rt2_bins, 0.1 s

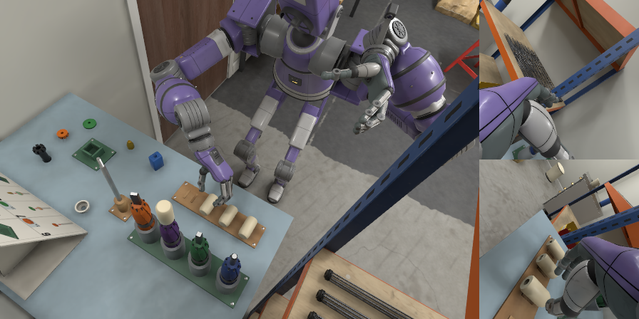R 606 -15 74, 42 -1 -91, 2 100 0, 41, tips 14 19 124, 21 74 125, 4 75 125, -12 75 122. L 462 179 422, 82 -56 -9, -55 -83 9, 96, tips 15 12 123, 21 -106 124, 4 -106 125, -13 -107 122. Camera 934 168 801, -53 -19 -83, -48 87 10

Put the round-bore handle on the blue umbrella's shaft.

0 128 128 128 128 128 128 147 128 128 128 128 128 128 128 128 128 128 128 128 128 128 128 128 128 128 0 128 128 128 128 128 128 128 128 128 128 128 128
